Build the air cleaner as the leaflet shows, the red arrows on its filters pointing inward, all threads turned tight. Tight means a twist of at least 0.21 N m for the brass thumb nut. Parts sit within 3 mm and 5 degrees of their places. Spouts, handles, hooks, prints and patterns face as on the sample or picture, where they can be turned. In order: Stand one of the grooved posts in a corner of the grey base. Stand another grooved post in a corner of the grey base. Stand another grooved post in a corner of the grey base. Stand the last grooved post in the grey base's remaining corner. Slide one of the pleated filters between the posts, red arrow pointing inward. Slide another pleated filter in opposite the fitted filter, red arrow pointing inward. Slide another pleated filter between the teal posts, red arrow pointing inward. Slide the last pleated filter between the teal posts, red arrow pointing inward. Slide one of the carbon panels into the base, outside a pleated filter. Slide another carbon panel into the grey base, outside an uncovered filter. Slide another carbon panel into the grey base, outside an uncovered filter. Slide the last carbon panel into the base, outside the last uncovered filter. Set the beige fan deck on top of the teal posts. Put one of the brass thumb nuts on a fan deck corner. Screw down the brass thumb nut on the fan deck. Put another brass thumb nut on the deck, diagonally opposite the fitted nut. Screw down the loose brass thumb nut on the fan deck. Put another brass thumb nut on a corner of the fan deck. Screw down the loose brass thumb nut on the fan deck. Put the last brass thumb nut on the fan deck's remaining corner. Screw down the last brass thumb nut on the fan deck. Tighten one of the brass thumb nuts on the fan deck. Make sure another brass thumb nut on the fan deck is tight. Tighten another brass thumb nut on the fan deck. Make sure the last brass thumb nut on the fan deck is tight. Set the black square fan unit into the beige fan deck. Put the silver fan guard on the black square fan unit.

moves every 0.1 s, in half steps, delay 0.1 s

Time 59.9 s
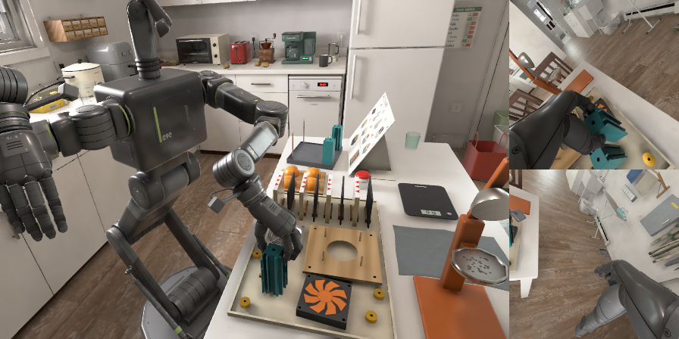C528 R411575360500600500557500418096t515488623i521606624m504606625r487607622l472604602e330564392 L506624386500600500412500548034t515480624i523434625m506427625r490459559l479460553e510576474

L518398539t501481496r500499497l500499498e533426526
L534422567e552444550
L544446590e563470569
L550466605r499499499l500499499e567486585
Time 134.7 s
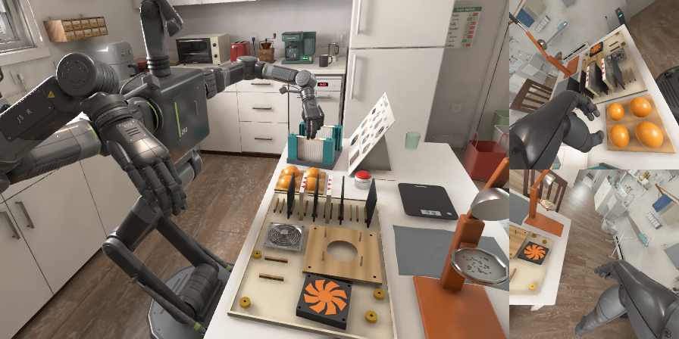C528 R454574368500600500578500437096t515488623i521606624m504606625r487607622l472604602e367564376 L549625547500600501481500598026t515474624i524433625m506433626r490460566l479461560e490568620

L487504437500462500500
L489502437500460500500
L487504437500460500500
L487504437498460500500
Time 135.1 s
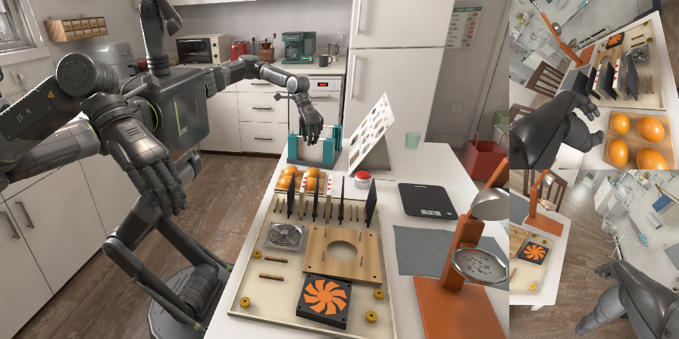C528 R454574368500600500578500437096t515488623i521606624m504606625r487607622l472604602e367564376 L546626532501600501452500588026t515474624i524433625m506433626r490460566l479461560e493567619

L487504437498460500500
L489504437500460502500
L489504437500460502500
L489504435500460500500
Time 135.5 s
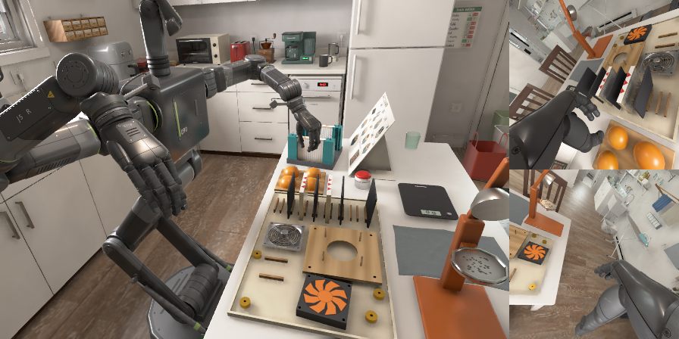C528 R454574368500600500578500437096t515488623i521606624m504606625r487607622l472604602e367564376 L543627521500600501433499574026t515474624i524433625m506433626r490460566l479461560e501567612

L489504435498458500500e561498444
L489504437498458500500
L489504437498460500500
L487508435500460500500
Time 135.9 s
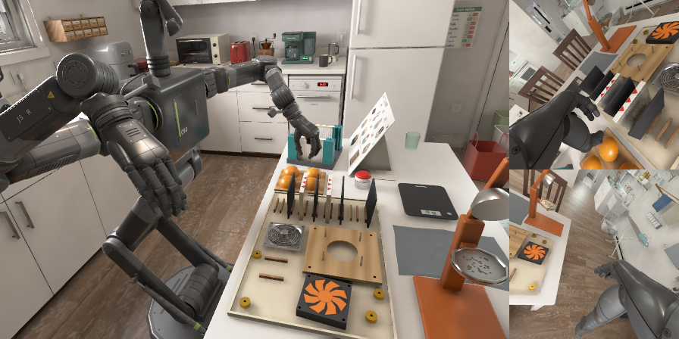C528 R454574368500600500578500437096t515488623i521606624m504606625r487607622l472604602e367564376 L541628508500600500415500552026t515474624i524433625m506433626r490460566l479461560e514567600

L487510435500460500500
L486518432500464500500e557512398
L484528428500472500500e549518395
L488536441500482500500e534522413
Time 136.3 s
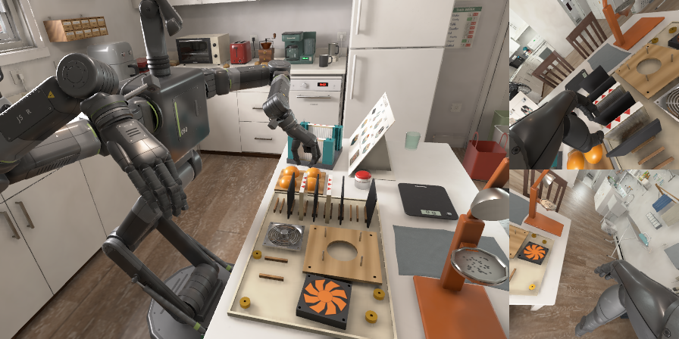C528 R455574367500600500578500437096t515488623i521606624m504606625r487607622l472604602e367564376 L538632494501600500405500530026t515474624i524433625m506433626r490460566l479461560e525570579

L493538468
L499528492
L500516502
hold
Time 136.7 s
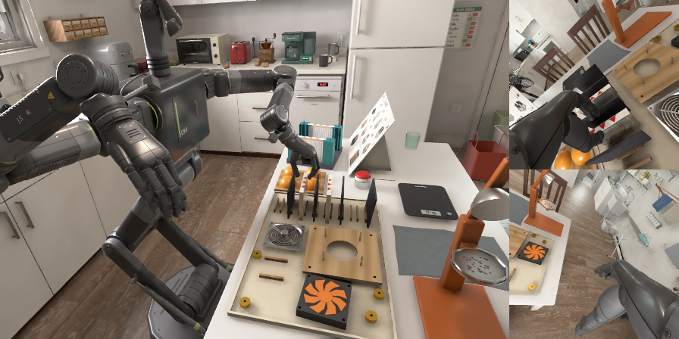C528 R455574368500600500578500437096t515488623i521606624m504606625r487607622l472604602e367564376 L537638490500600500404500526026t515474624i524433625m506433626r490460566l479461560e527574573

hold
hold
hold
hold
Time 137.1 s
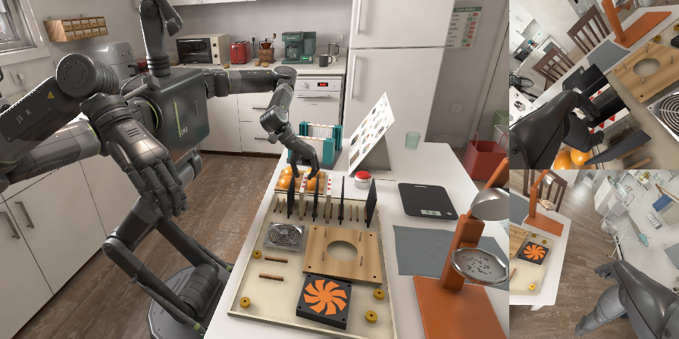C528 R455575367500600500578500437096t515488623i521606624m504606625r487607622l472604602e367564376 L536638489501600500404500527026t515474624i524433625m506433626r490460566l479461560e527574573

L501500504
L501500506
hold
hold
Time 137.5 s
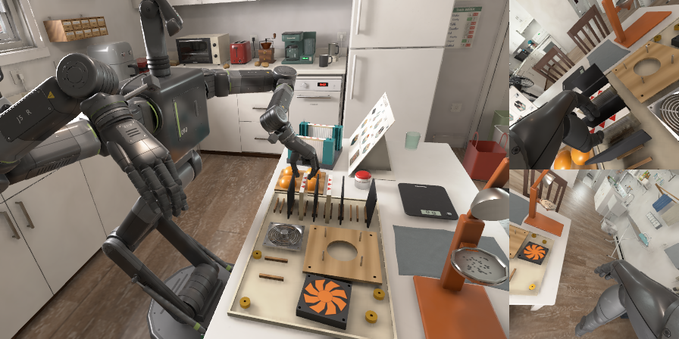C528 R455574368500600500578500437096t515488623i521606624m504606625r487607622l472604602e367564376 L536638490501600500404500527026t515474624i524433625m506433626r490460566l479461560e527574574

hold
L502520500500498500500
L504538501
L502544502500498502500
L504534503
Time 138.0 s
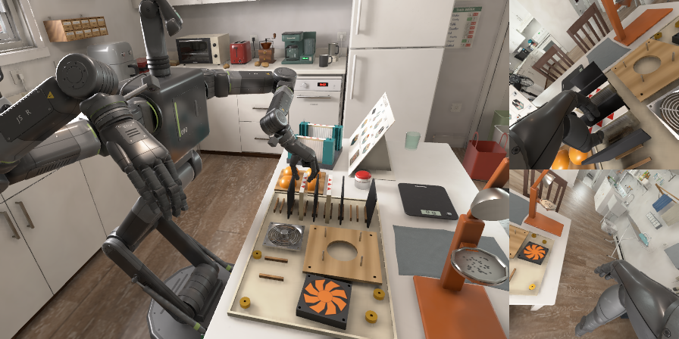C528 R454574367500600500578500437096t515488623i521606624m504606625r487607622l472604602e367564376 L537643490500600501403500526026t515474624i524433625m506433626r490460566l479461560e527578573

L502520502
hold
hold
hold
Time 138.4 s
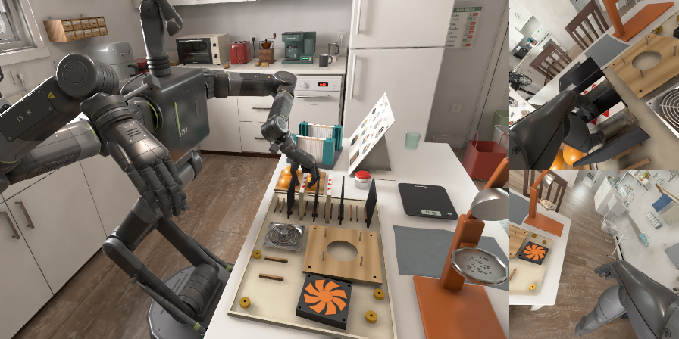C528 R455574367500600500578500437096t515488623i521606624m504606625r487607622l472604602e367564376 L537647490500600500403500525026t515474624i524433625m506433626r490460566l479461560e527579573

hold
hold
Lt500496500i500504500m500506499
hold
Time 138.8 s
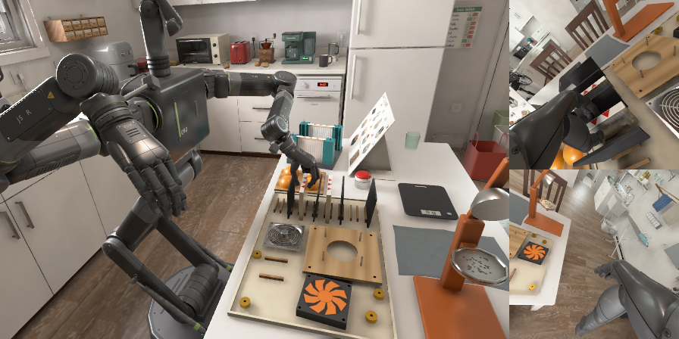C528 R455574367500600500578500437096t515488623i521606624m504606625r487607622l472604602e367564376 L537646490500600500403500525022t515472624i524435625m506436625r490460566l479461560e527579573

Li500504501m500505500
Lt500497500i500504500m500504500
Lt500497500i500505500m500504500
Lt500497500i500506499m500505500
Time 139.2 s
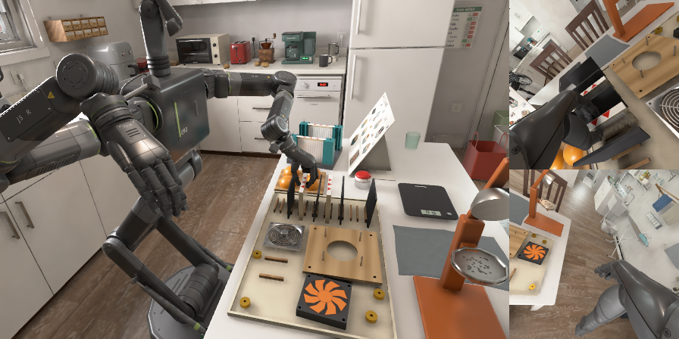C528 R455574367500600500578500437096t515488623i521606624m504606625r487607622l472604602e367564376 L537646490500600500403500525014t515469624i524440625m506440625r490460566l479461560e527579573

Lt500499500i500505500m501500500
Li500501500m500501500
Lt501495499i499501499m500502499r500500499l500500499
Lt501490497i499503498m499504498r500500497l501500498
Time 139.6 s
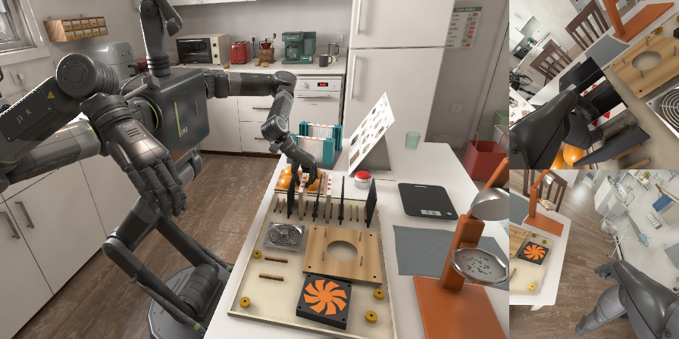C528 R455574367500600500578500437096t515488623i521606624m504606625r487607622l472604602e367564376 L537646490500600500403500525013t515469624i524442626m506441625r490460566l479461559e527579573

Lt501488496i499505498m500505497l501500497
Lt501489497m500505498r500500497
L502486500r500500497l501500497
L500460500r500500497e504474503
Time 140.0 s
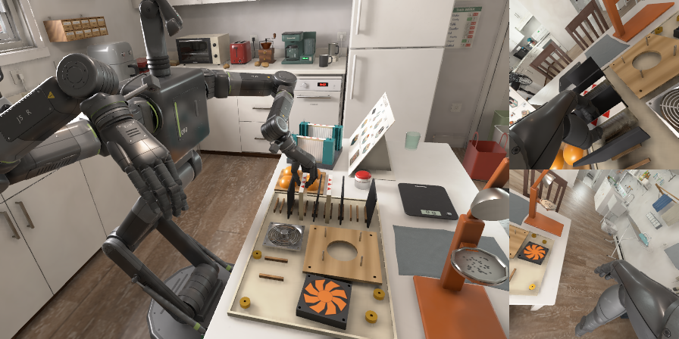C528 R455574367500600500578500437096t515488623i521606624m504606625r487607622l472604602e367564376 L537645490500600500403500525011t515467624i524442625m507442625r490460561l479461555e527579573

L500430502r500500497l500500498e503458505
L500408502r500500497l500500498e503448509
L506398511e497444520
L512398524i499506498r500499498l500499498e490444535
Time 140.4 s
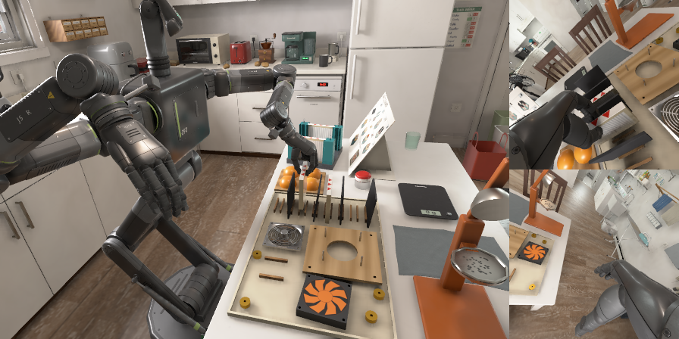C528 R455574367500600500578500437096t515488623i521606624m504606625r487607622l472604602e367564376 L537626491500600500403500525011t515467624i524442625m507442625r491460558l479461553e527570575

L524408549500502500500e477454561
Re500500500 L534430571e464466579
L545446589500504500500r499499499l500499499e448476596
Re498496502 L548458596500506500500
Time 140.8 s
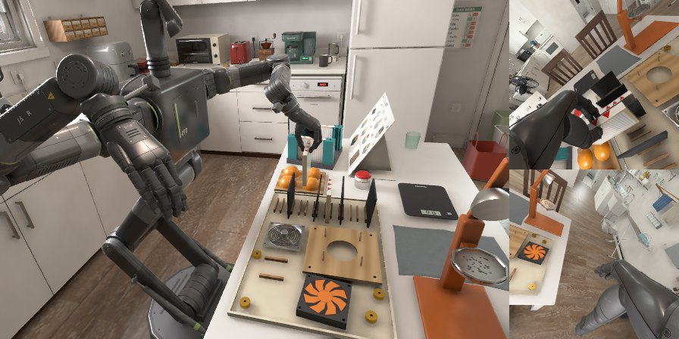C528 R455574368500600500578500437096t515488623i521606624m504606625r487607622l472604602e367563376 L544612506500600500404500528010t515467624i524442625m507442625r490459557l479459552e520562590

L547472600500506502500
L549476600500504502500r500498499l500499499
L552474598500504500500
L550480598500506500500
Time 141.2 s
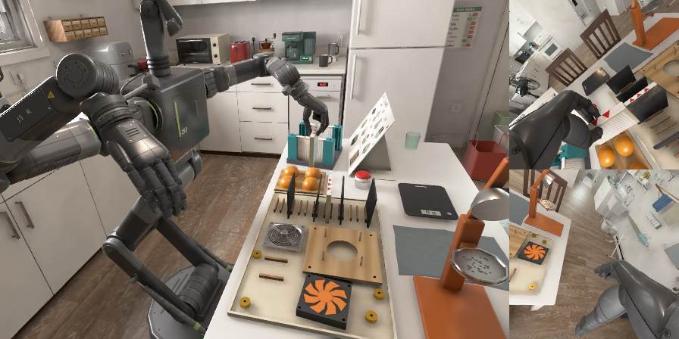C528 R454574368500600500578500437096t515488623i521606624m504606625r487607622l472604602e367564376 L553608523500600500405500530010t515467624i524442625m507442625r490457556l478458551e507563607

L549482600500506500500
L551482602500506500500
L551482600500506498500
L551484600502506498500
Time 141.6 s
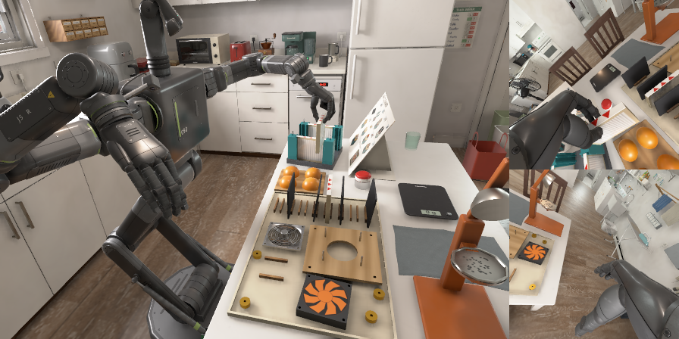C528 R454574368500600500578500437096t515488623i521606624m504606625r487607622l472604602e367564376 L564604546500600500406500535010t515467624i524442625m507442625r490457556l478458551e495565617

L551484600502504500500
L550484598500504500500
L552486598500506500500
L552486598500506500500
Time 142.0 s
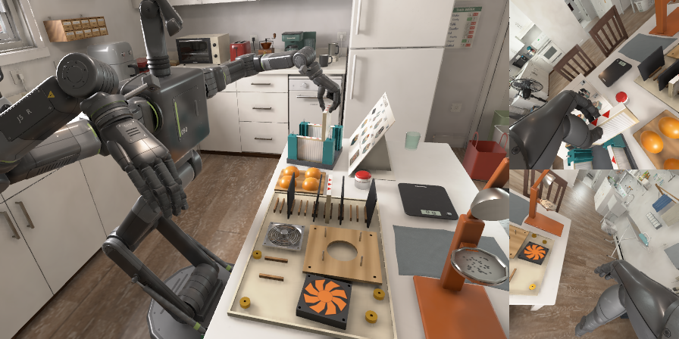C528 R454574368500600500578500437096t515488623i521606624m504606625r487607622l472604602e367564376 L573601564500600500407500538010t515467624i524442625m507442625r490457556l478458551e489566621

L552490598502506500500
Re500500502 L550494598502506498500e502492498
L547506592
L541518580500502498500
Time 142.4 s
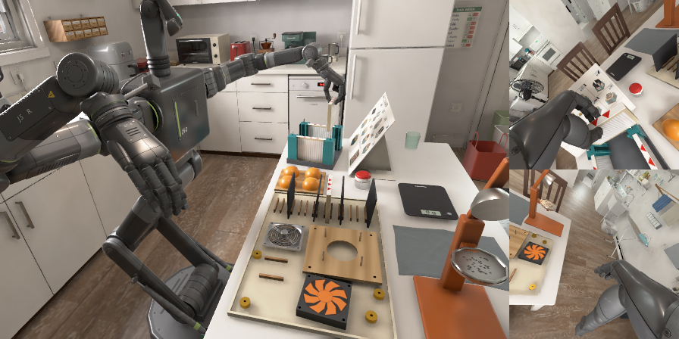C528 R455574368500600500578500437096t515488623i521606624m504606625r487607622l472604602e367564376 L584601586500600500409500541010t515467624i524442625m507442625r490457556l478458551e489565620

L529534554
L516538525
L505530505
L500514498
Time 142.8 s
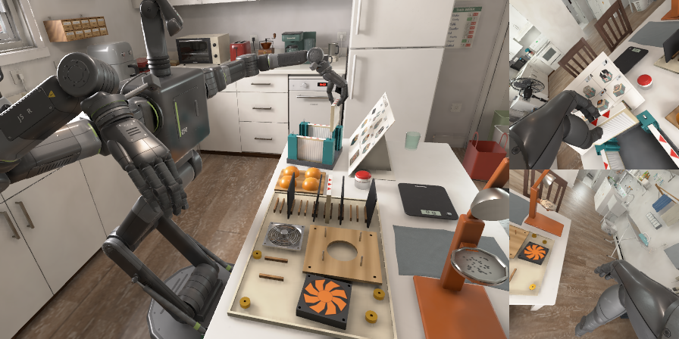C528 R455574368500600500578500437096t515488623i521606624m504606625r487607622l472604602e367564376 L587607592500600500409500542010t515467624i524442625m507442625r490457556l478458551e490566620

hold
hold
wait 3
L501500496
hold
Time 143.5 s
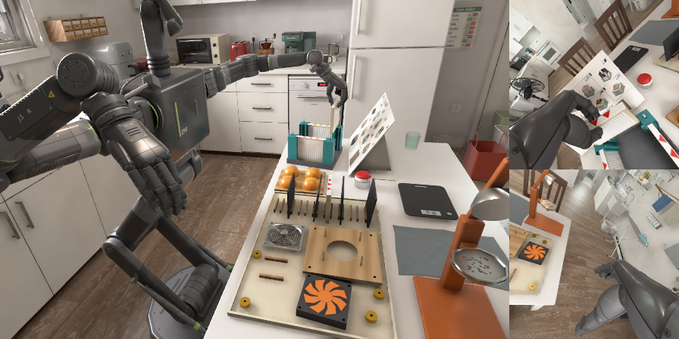C528 R455574368500600500578500437096t515488623i521606624m504606625r487607622l472604602e367564376 L586608592500600500409500542010t515467624i524442625m507442625r490457556l478458551e490566620

hold
L502498498
Lt500490497i499505498m499506497
hold
L500500498500502502500
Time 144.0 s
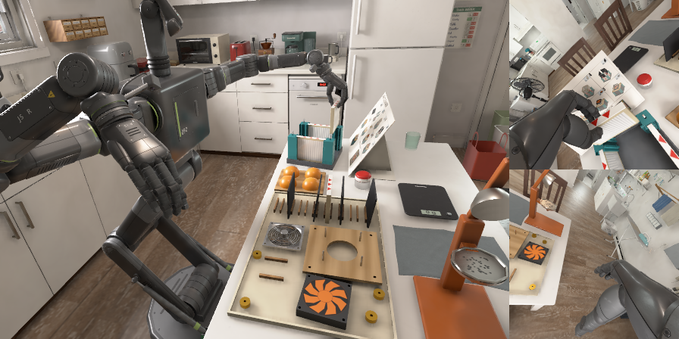C528 R455574368500600500578500437096t515488623i521606624m504606625r487607622l472604602e367564376 L586608591500600500409500542010t515467624i524442625m506442625r490457556l478458551e490566620

L502512502497502504500
L501522504493502505500
L501520504
L502508500
